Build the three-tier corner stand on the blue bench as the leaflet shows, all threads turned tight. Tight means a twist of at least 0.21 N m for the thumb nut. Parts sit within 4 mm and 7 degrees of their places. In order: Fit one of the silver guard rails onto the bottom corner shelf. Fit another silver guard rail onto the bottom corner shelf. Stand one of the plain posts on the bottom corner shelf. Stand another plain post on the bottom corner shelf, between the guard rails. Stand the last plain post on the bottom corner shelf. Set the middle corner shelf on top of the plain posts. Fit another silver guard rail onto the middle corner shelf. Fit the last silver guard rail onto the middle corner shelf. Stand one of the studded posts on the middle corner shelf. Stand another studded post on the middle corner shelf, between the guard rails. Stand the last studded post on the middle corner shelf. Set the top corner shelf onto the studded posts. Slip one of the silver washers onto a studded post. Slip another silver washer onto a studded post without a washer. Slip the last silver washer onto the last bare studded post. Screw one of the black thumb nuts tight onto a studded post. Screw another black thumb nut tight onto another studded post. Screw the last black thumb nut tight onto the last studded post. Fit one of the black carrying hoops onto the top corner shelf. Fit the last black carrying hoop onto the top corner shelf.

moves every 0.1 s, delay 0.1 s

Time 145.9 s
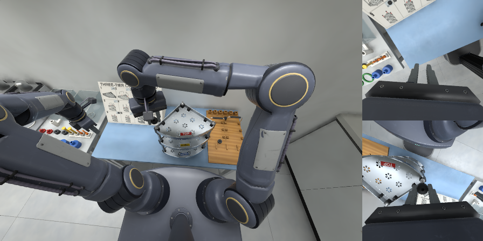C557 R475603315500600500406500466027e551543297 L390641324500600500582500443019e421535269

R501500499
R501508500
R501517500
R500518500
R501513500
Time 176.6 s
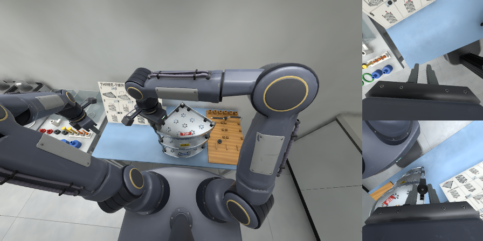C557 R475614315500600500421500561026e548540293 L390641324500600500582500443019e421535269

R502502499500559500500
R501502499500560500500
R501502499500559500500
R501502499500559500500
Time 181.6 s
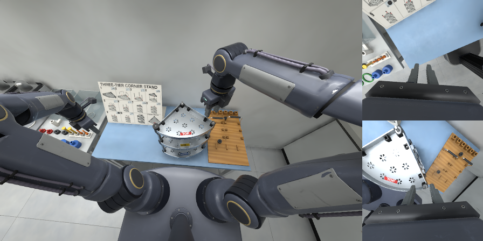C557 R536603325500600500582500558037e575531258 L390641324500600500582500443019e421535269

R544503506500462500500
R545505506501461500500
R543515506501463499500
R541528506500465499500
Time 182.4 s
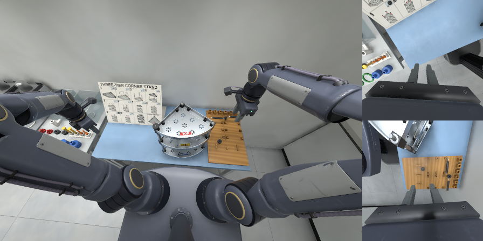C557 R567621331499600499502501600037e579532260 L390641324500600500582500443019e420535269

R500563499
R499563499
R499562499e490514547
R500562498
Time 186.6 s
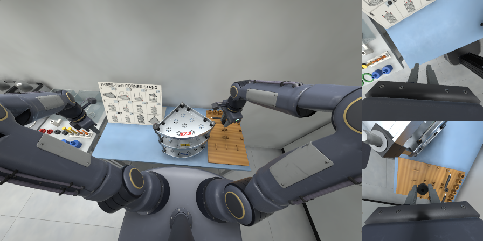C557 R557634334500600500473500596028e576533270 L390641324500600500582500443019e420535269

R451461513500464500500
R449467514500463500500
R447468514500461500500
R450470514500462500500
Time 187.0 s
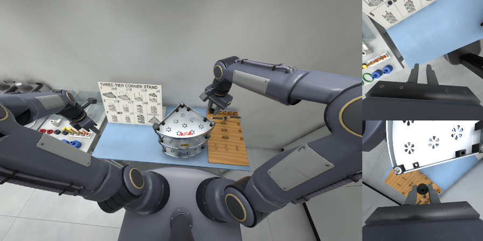C557 R537617340500600500430500571028e572533274 L390641324500600500582500443019e420535269

R450471514500462500500
R450472514500462501500
R454476512500466501500
R460481510500470500500e474509521
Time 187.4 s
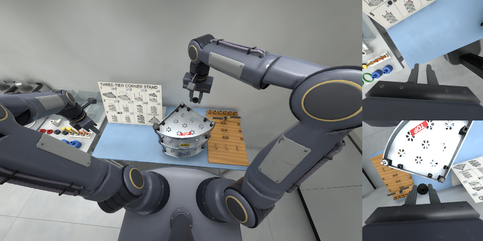C557 R516605346500600500403500523028e563536284 L390641324500600500582500443019e421535269

R473495507500479500500
R486507503500489501500
R497508501
R501503499
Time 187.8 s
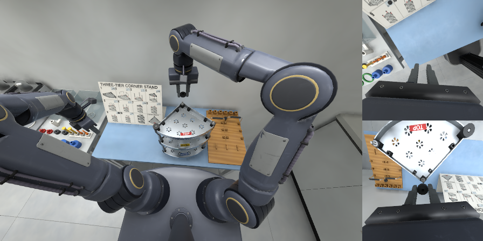C557 R504602350500600499400500491028e556539291 L390641324500600500582500443019e421535269

hold
hold
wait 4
R502499498
hold
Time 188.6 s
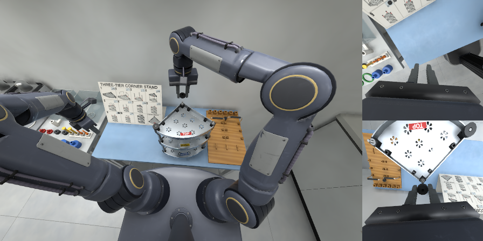C557 R504603350500600499400500491028e556539291 L390641324500600500582500443019e421535269

hold
hold
R500510499
R500519498
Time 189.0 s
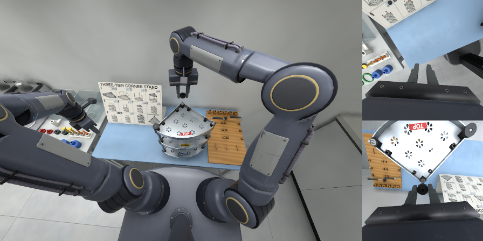C557 R504603349500600500400500491028e556539291 L390641324500600500582500443019e421535269

R501520498
R502513499
R501507499
hold
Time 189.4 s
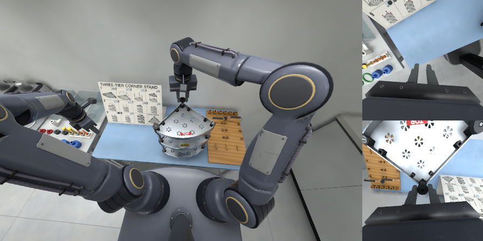C557 R504610349500600499400500491028e556540292 L390641324500600500582500443019e421535269

hold
hold
R501502499
R501506499
R501509499
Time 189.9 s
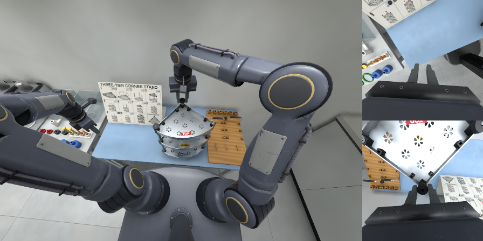C557 R504611349500600500400500491028e556540292 L390641324500600500582500443019e421535269

R501508499
R501505499
hold
hold
R501502499500523500500
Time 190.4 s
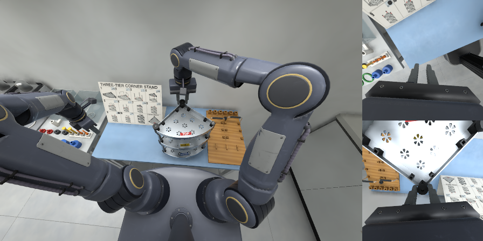C557 R504614350500600500400500491028e556540293 L390641324500600500582500443019e421535269

R501502498500546500500
R501503498500556500500
R502503498500558499500
R502503499500559499500
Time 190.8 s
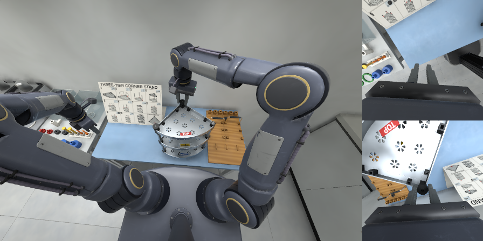C557 R504614349499600500409500541028e554539291 L390641324500600500582500443019e421535269

R501503499500558500500e486497492
R501503499500557500500
R501503498500557500500
R502503498500557500500
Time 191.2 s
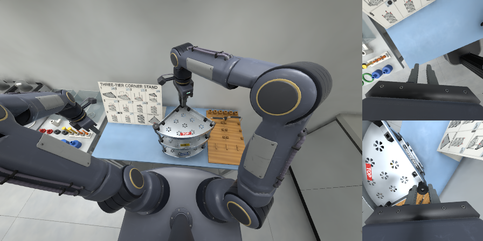C557 R504613350500600500470500595028e549537287 L390641324500600500582500443019e421535269

R502503498499559500500
R501503499499559500500
R501503499499557500500e483499493
R501503498500558500500
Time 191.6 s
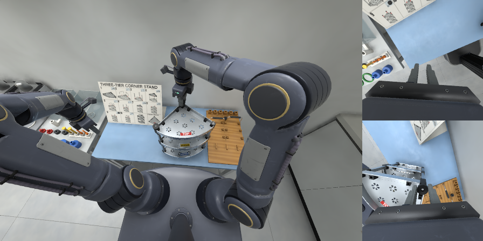C557 R504614350500600500550500587028e544536285 L390641324500600500582500443019e421535269

R501503498500558500500
R501503498499558500500
R502503498499557500500
R501503498500558500500
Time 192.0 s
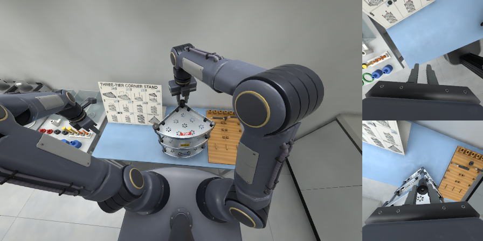C557 R504614350500600500598500521028e538536281 L390641324500600500582500443019e421535269

R501503498500559500500
R501503498499558500500e480503493
R501503498499558500500
R501503498500557500500
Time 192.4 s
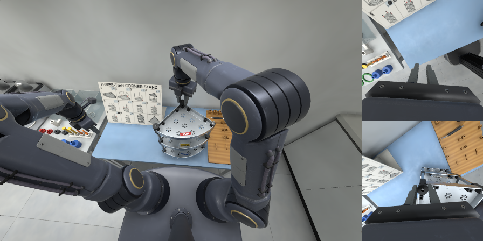C557 R504614350500600500581500442028e531536278 L390641324500600500582500443019e421535269

R501503498500558500500
R501503498500558500500
R501503498500557500500
R501503498500557500500e477508494
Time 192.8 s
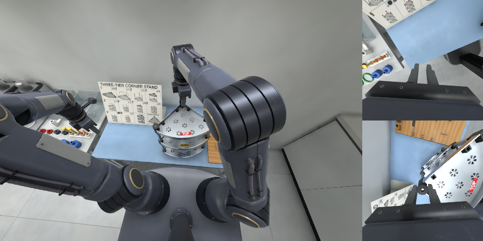C557 R504614350500600500511500401028e524538276 L390641324500600500582500443019e421535269

R501503498500554500500
R501503498500535500500
hold
hold
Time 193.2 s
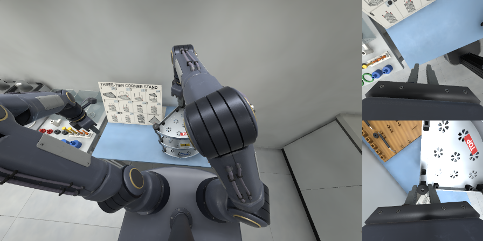C557 R504614350500600500445500416028e517541273 L391641324500600500582500443019e421535269

hold
R500503499500500500510
R500503499500500500507
hold
hold
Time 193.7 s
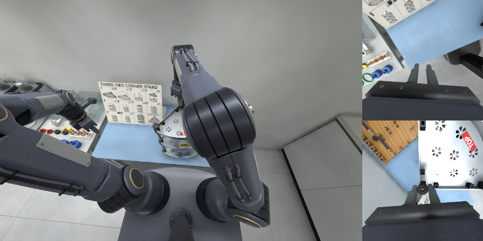C557 R504614350500600500443500418028e516541273 L391641324500600500582500443019e421535269

hold
hold
R501498498500487500500
R501499499500464500500
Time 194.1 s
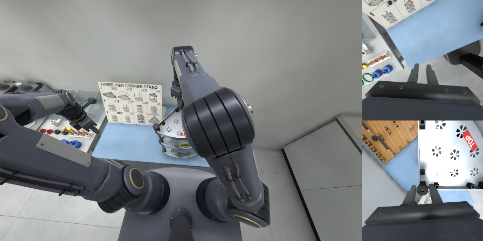C557 R504615349500600500443500418035e516541273 L390641324500600500582500443019e421535269

R501499499500446500500
R501498499500440501500
R501498499500438501500
R501498499500440500500e517496507
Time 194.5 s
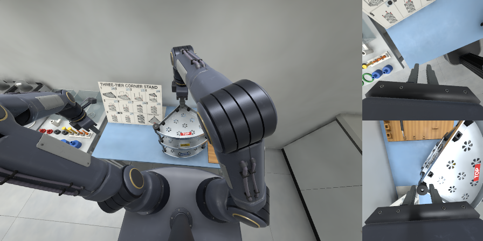C557 R504614349500600500508500400035e523538275 L391641324500600500582500443019e421535269

R501499499500439500500
R501499499500439500500
R501499499500438500500
R501498499500440500500
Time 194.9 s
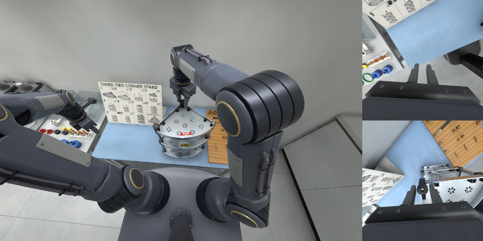C557 R504614349500600500582500443035e532536278 L390641324500600500582500443019e421535269

R501499499500439500500
R501499498500438500500e514500507
R501500498500440500500
R501499499500439500500
